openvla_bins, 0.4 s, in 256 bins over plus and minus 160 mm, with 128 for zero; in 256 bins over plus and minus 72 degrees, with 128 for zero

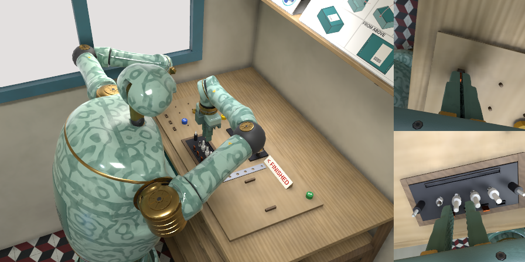R 37 18 1476, -3 75 66, 43 60 -67, 17. L -146 -103 1712, -2 76 65, 90 -27 34, 2. Base. Camera 1080, 2 -76 -65

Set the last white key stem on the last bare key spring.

191 149 112 128 128 128 48 128 128 128 128 128 128 0 128 128 128
